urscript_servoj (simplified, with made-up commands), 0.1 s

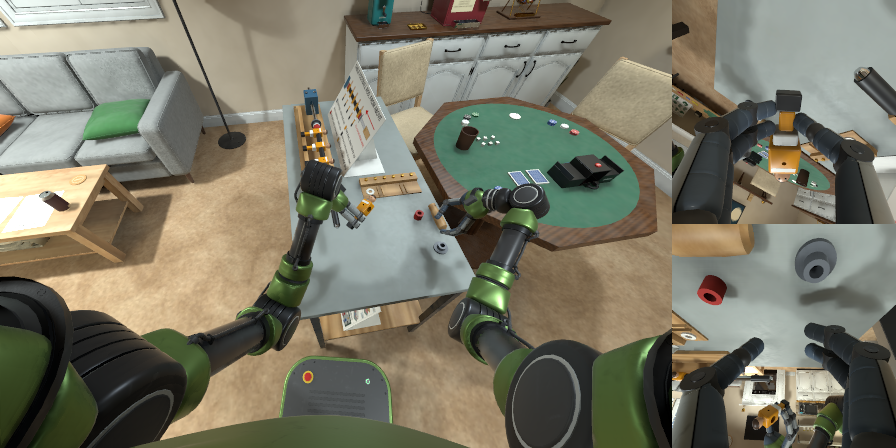R joints 28 24 91 52 -93 162, 584 -321 891, -8 56 -82, -96 -26 -8, 41, tips 0 -29 146, 12 29 147, -12 29 147. L joints -22 20 116 -9 -108 -110, 534 -24 957, 3 -54 -84, 72 59 -36, 15, tips 0 17 145, 12 -15 146, -12 -15 146. Torso joints 548. Base. Camera 106 2 1543, 57 4 -82, 6 -100 0
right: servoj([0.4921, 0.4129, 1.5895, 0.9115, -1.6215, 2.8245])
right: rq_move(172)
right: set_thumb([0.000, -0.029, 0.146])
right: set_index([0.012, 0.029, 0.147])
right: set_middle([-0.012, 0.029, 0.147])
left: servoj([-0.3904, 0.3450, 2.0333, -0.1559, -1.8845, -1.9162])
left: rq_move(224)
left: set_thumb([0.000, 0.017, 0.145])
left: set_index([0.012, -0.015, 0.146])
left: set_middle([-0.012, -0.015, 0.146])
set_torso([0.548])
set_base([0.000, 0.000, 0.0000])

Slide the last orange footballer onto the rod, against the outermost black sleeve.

right: servoj([0.4918, 0.4117, 1.5919, 0.9114, -1.6210, 2.8253])
right: rq_move(173)
right: set_thumb([0.000, -0.029, 0.145])
right: set_index([0.012, 0.028, 0.147])
left: servoj([-0.3897, 0.3443, 2.0346, -0.1554, -1.8845, -1.9166])
left: rq_move(254)
left: set_thumb([0.000, 0.002, 0.139])
left: set_index([0.012, -0.003, 0.141])
left: set_middle([-0.012, -0.003, 0.142])
set_base([0.010, -0.031, 0.0779])
